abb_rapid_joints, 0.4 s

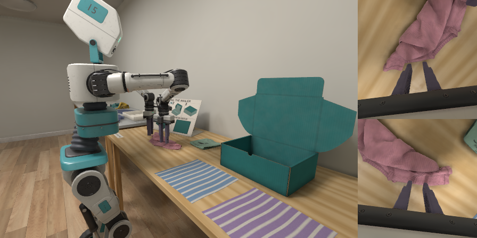R joints 95 24 -113 105 -91 69 55, 406 -76 46, 0 0 -100, 43 -90 0, 31. L joints 100 32 -120 110 -90 64 29, 406 137 45, 0 0 -100, -72 -70 0, 31. Torso joints 373. Base. Camera -98 -1043 405, 52 83 -20, 84 -54 0
T_ROB_R: MoveAbsJ [94.6,23.5,-112.7,104.8,-91.2,69.1,55.4], vmax, fine, tool0;
T_ROB_R: g_MoveTo 31.0;
T_ROB_L: MoveAbsJ [100.4,32.3,-120.5,109.9,-89.5,63.7,29.2], vmax, fine, tool0;
T_ROB_L: g_MoveTo 30.6;
Set_torso [372.9];
Set_base [0.0,0.0,0.0];

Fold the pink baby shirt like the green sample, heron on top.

T_ROB_R: MoveAbsJ [93.5,23.0,-113.1,103.9,-92.0,68.4,55.4], vmax, fine, tool0;
T_ROB_L: MoveAbsJ [99.2,31.7,-120.9,109.4,-90.7,62.8,32.5], vmax, fine, tool0;
